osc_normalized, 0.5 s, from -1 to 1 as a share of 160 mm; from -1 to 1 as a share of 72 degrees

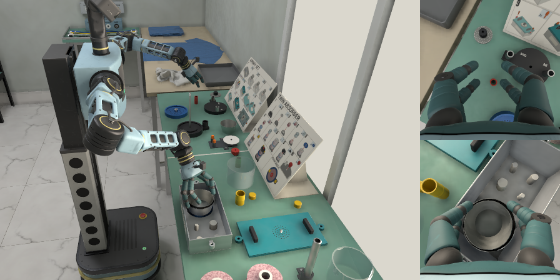R 383 -465 74, 33 -48 -81, -82 -57 0, 56, tips 19 -36 131, 19 36 131, -19 63 131, -19 -62 131. L 520 450 134, 52 23 -82, 41 -91 0, 37, tips 19 26 131, 19 -27 132, -19 -26 131, -19 27 132. Base. Camera 206 -1342 885, 18 82 -54, 98 -20 3

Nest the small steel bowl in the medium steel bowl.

[-0.001, -0.001, 0.231, 0.000, 0.000, 0.000, 0.02, 0.000, 0.000, 0.000, 0.000, 0.000, 0.000, 0.000, 0.000, 0.000, 0.000, 0.006, -0.001, 0.000, 0.000, 0.000, 0.000, 0.000, 0.000, 0.34, 0.000, 0.000, 0.000, 0.000, 0.000, 0.000, 0.000, 0.000, 0.000, 0.000, 0.000, 0.000, 0.000, 0.000, 0.000]
